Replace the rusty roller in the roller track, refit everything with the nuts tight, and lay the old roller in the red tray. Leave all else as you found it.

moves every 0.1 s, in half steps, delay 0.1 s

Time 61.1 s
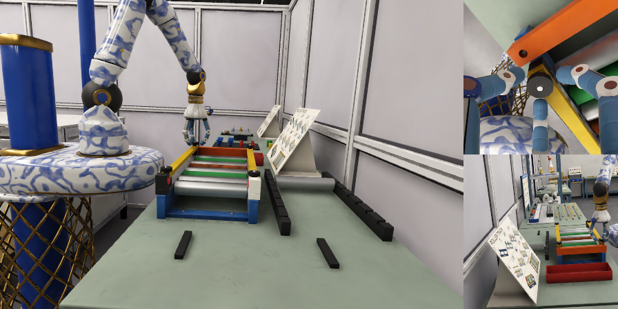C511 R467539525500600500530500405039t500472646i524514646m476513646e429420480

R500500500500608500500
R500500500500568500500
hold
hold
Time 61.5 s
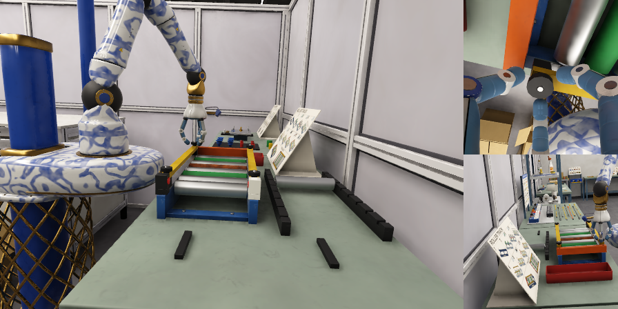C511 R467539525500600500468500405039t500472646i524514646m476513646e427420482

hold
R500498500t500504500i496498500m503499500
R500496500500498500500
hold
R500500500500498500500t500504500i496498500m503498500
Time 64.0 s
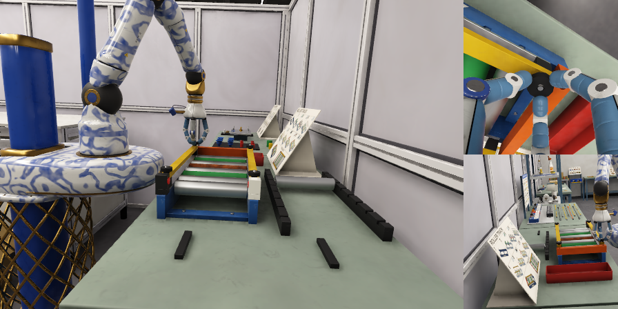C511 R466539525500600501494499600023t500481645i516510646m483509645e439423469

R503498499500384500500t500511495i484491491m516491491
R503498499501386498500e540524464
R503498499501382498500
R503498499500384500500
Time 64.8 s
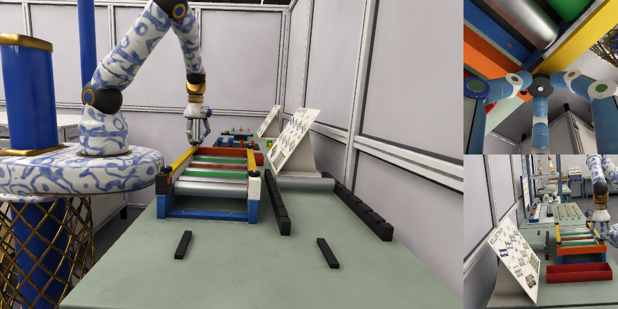C511 R467539525500600500404500473023t500481645i515511646m482509646e457435455

R501498498501434498500
R501498498500476500500
Ri486490492m517492491
R500498500
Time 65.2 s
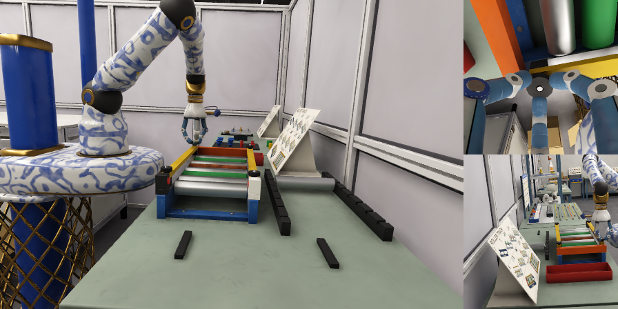C511 R467539525500600500430500429023t500480645i515511645m481509646e463441451

Rt500508497i490493495m513495494
R500498500500502500500t500503499i496498498m505498498
Rt500499500i500501500m499500500
R500498500500502500500t500499500i501501500m499500500
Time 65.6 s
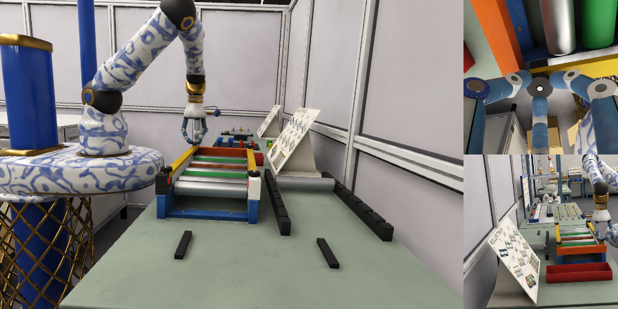C511 R467539525500600500430500429024t500480646i516510646m481509646e463441451

R500498500500512500500t500498500i501501500m498500500
R500500500500552500500t500498500i502501500m498501500
R498500499500594500500t500496500i505503500m496502500
R498498499499612502500t500495500i506502500m496503500
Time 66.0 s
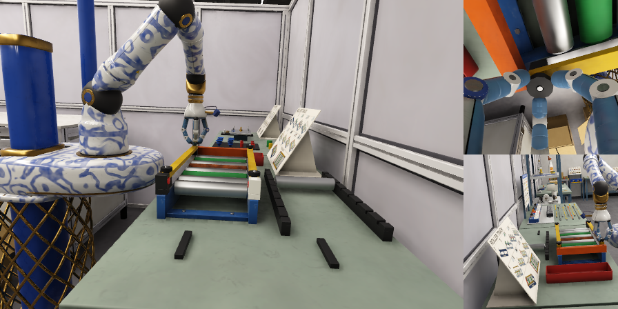C511 R467539525500600500418500443029t500478646i517512646m479511646e461439453

R500498500499616502500m497503500e460464529
R502500501500618500500m499502500
R500500500500616500500i502500500
R498498499502614501500
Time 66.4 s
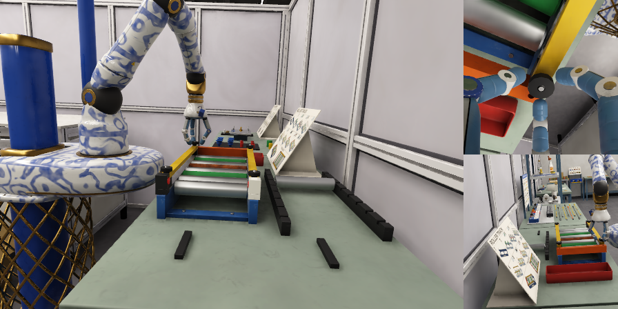C511 R467539524500600499404500527039t500473646i523514646m475514646e451430460

R500498500502616501500
R500500500499618502500
R499500502499614502500t500499501
R500500500500616500500
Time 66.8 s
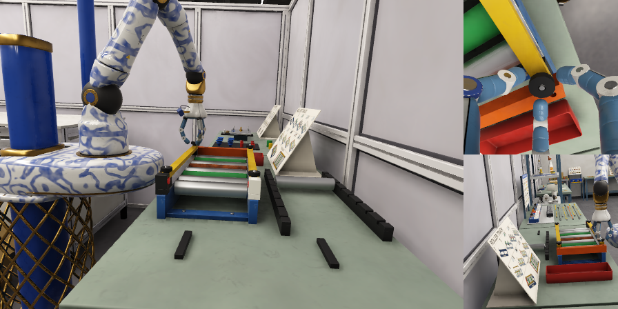C511 R466539525500600500461500592039t500473646i524514646m475514646e442424467

R500500500500618500500e477490521
R500498500500616500500
R501498498500614500500
R498500499502616501500
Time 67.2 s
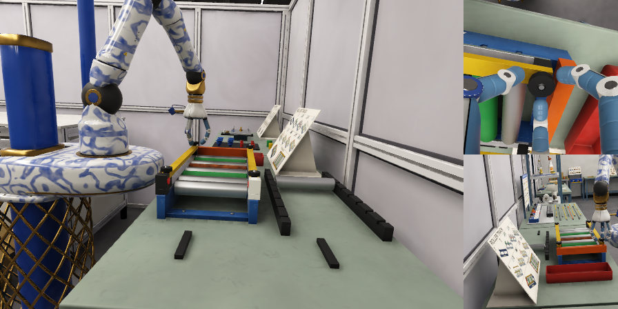C511 R467539525500600500547500588040t500472647i524514646m475514646e436422472

R500500500502616501500
R500500500499618502500
R500500500499616502500
R500500500500616500500
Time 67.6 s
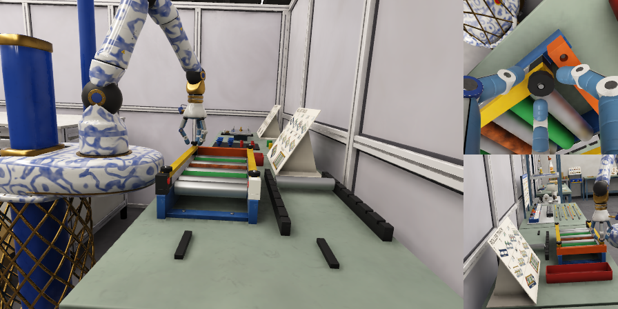C511 R467539525500600500598500519040t500472647i524514646m475514646e432421476

R500498500500618500500
R500498500500616500500
R500500500500616500500
R500500500500616500500
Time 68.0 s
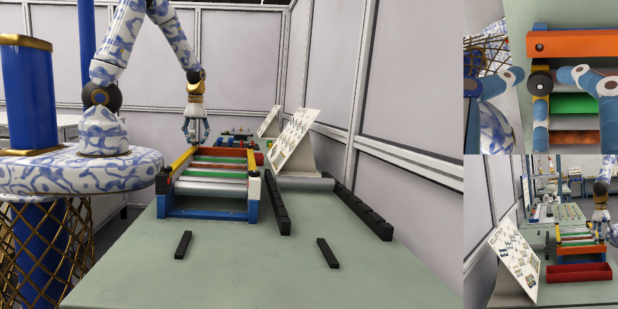C511 R467538525500600500576500435040t500472647i524514646m475514646e429420479

R500498500500618500500
R500498500500616500500
R500500500500608500500
R500500500500566500500
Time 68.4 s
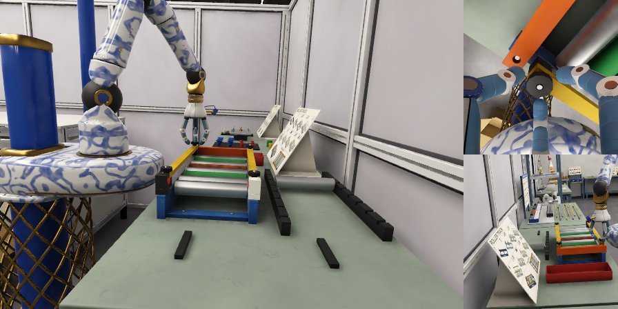C511 R467538525500600500497500400040t500472647i524514646m476514646e427420481

R500500500500524500500
hold
hold
R498500499t500504500i498499501m502499501
R498500499500498500500t500506500i496498501m503498501
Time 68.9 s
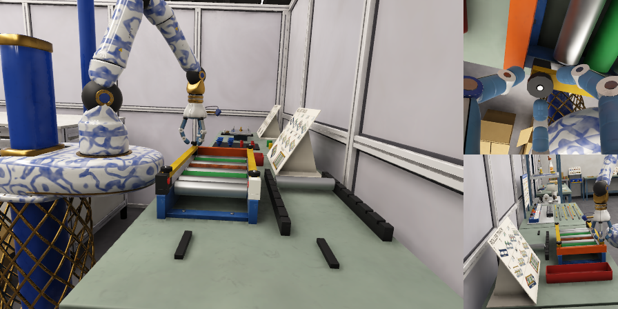C511 R467538525500600500468500405040t500472647i524514646m475514646e426420482

R500500500500496500500i496498500m504498500
Rt500505500i495497500m505497500
R500498500500498500500t500503499i496498499m504498499
R498498499500490500500t500508497i490494496m510495496e505500493
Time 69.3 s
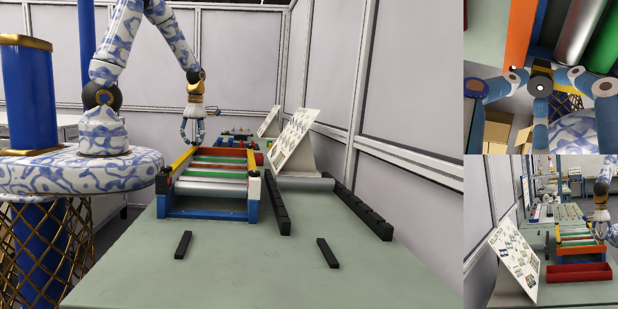C511 R467539525500600500469500405031t500478647i520512647m479512647e426420482

R500500500500448500500t500501500i499499500m502499500
R500500500500406500500
R500500500501386498500
R500500500501384498500
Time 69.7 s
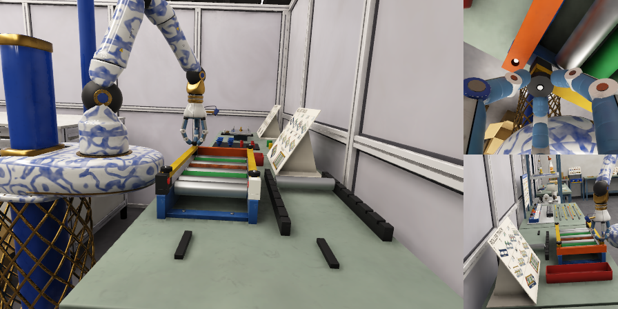C511 R466538525500600500507500400026t500479647i518511647m481510647e428420480

R500500500500384500500t500501499
R501500498500384500500t500502499m502500500
R501500498500382500500t500501499
R498498499500384500500
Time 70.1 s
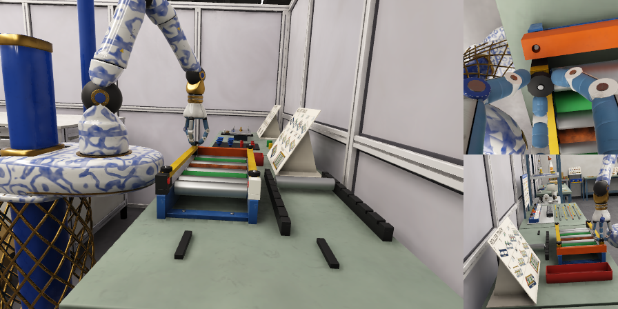C511 R467539525500600500582500443027t500479647i519511647m481510647e429420478

R500498500500384500500i499499499
R500500500500384500500m501500499e518504483
R500500500500382500500t500501500i498498499m502500499
R500500500500382500500
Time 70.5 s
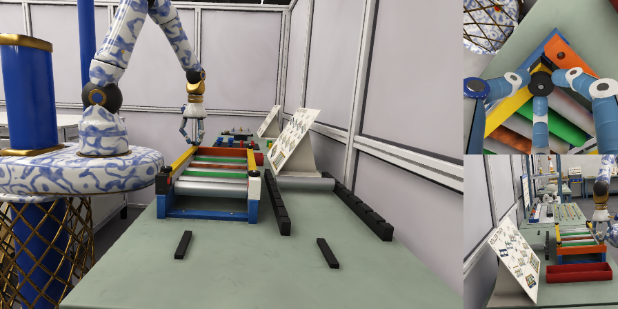C511 R466538525500600500596500527027t500479646i519512647m482510647e432421476

R500500500501384498500m502500499
R500500500501384498500
R500498500500384500500e529510477
R500500500498384499500
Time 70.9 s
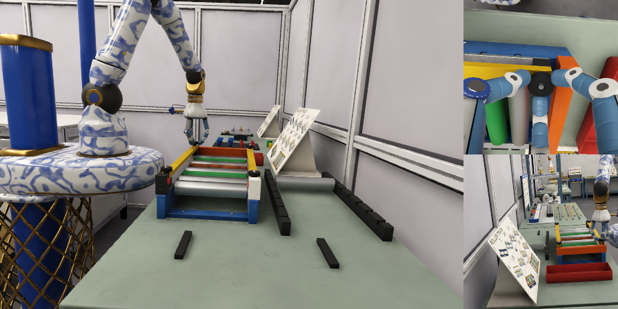C511 R466538525500600500538500593026t500479647i518511647m481510647e436422472

R500500500500384500500t500502500
R498500499500384500500i498497499m503500499
R500500500501384498500
R500500500501384498500e541524467
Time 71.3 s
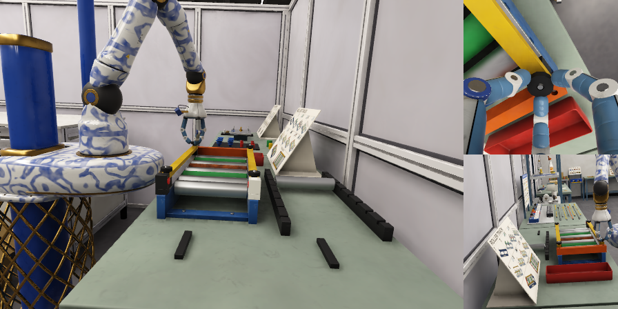C511 R466538525500600500452500588026t500479647i518511647m482511647e443425466

R500498500500384500500i498497499
R502500501500384500500t500502499i498497499m503499499
R500500500501384498500
R500498500501384498500i498497499
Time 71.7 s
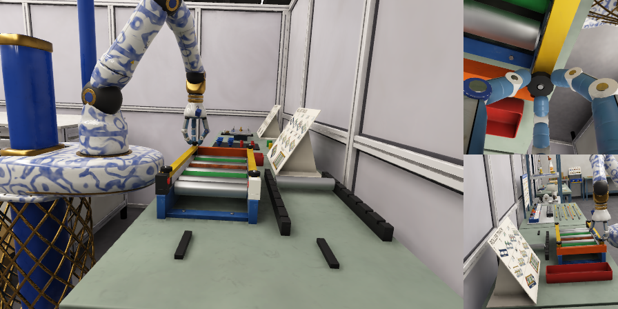C511 R466538525499600500402499517026t500479647i518511647m482511646e452431459

R500500500499386497500t500502498
R500500500499394497500
R500500500500434500500m503499499
R500500500500476500500
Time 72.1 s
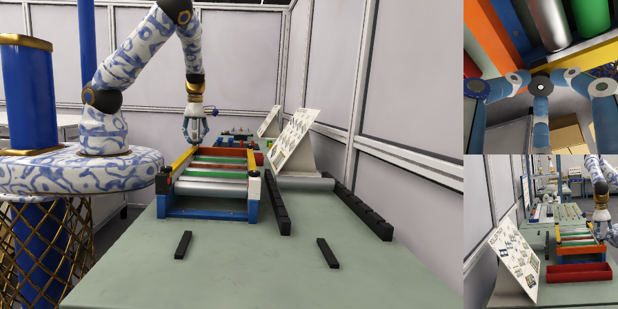C511 R466538525501600500423500437026t500479646i518510647m482511647e461439453

R500500500500496500500
hold
Rt500498500i501501500m500501500
R500498500500502500500t500493500i505503499m496503499
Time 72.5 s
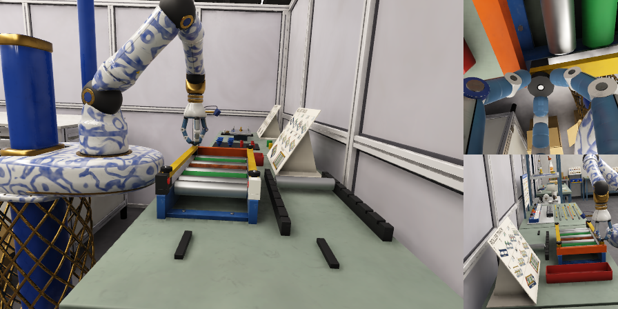C511 R467539525500600500430500429025t500479646i518509647m482511647e462440452

Rt500492500i506504499m495504499
R500500500500502500500i505504500m495503500
R498500499500510500500t500498501
R498500499500552500500
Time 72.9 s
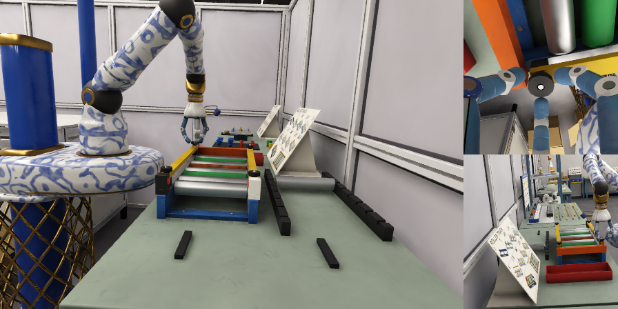C511 R467538525500600500429500430038t500472646i523513646m478514646e462440452

R500500500500594500500e468468520
R500500500500612500500
R500500500501618503500
R500498500501618503500
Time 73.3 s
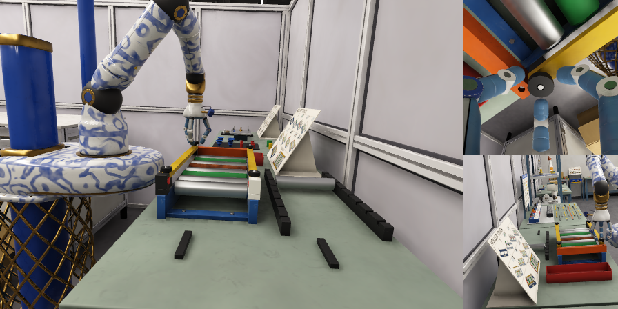C511 R466539525500600499402500482040t500472647i524514646m476514646e456434456

R500498500500616500500
R499500502500618500500
R499500502499616502500
R500498500499616502500
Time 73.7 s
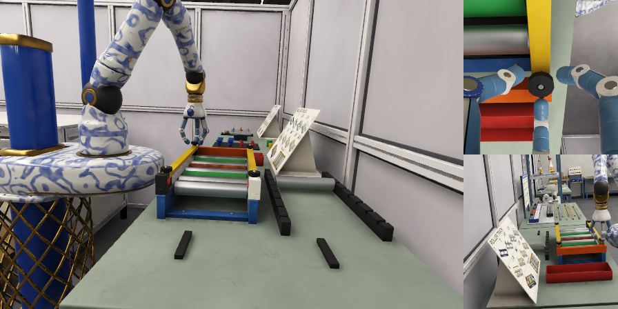C511 R466539525500600500424500565040t500472647i524514646m476514646e446426464

R501498498500618500500
R500500500500616500500
R500500500502614501500e478492517
R501500498502614501500
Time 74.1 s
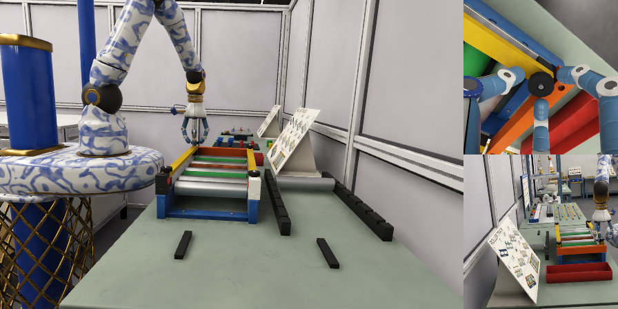C511 R466538525500600500505500600040t500472647i524514646m476514646e438422470

R499500497499616502500
R500500500499618502500
R502498501500618500500
R500498500500616500500
